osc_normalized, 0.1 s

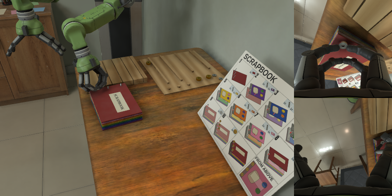R 549 -250 197, 0 0 -100, -7 100 0, 126, tips 18 -100 127, 18 103 129, -18 101 129, -18 -103 128. L 587 -13 61, 22 31 -93, -81 58 0, 14, tips 18 15 131, 18 -15 131, -18 -6 130, -18 6 130. Base. Camera 1448 226 654, -81 -3 -59, -4 100 0

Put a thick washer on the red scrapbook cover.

[0.000, 0.000, 0.000, 0.000, 0.000, 0.000, -1.00, 0.000, 0.000, 0.000, 0.000, 0.000, 0.000, 0.000, 0.000, 0.000, 0.000, 0.000, 0.000, 0.000, 0.001, -0.014, 0.000, 0.000, 0.000, 1.00, 0.000, 0.000, 0.000, 0.000, 0.000, 0.000, 0.000, 0.000, 0.000, 0.000, 0.000, 0.000, 0.000, 0.000, 0.000]
